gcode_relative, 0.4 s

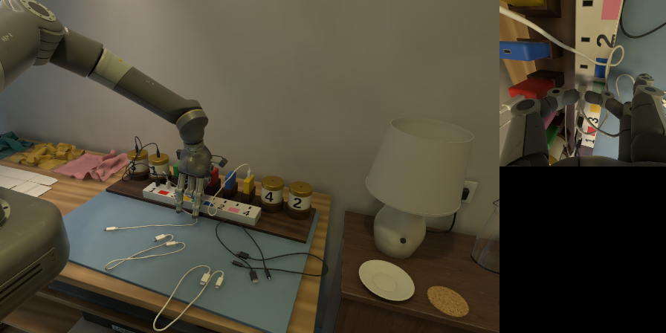R 708 28 86, 21 2 -98, -98 -1 -21, 9, tips 0 -19 160, 30 102 174, 0 13 160, -30 96 176. Base. Camera -74 -423 627, 84 30 -45, 36 -93 4

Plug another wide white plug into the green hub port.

G91 G1 X2.5 Y1.3 Z-7.2 A0.1 B-0.3 C0.0 S0.0
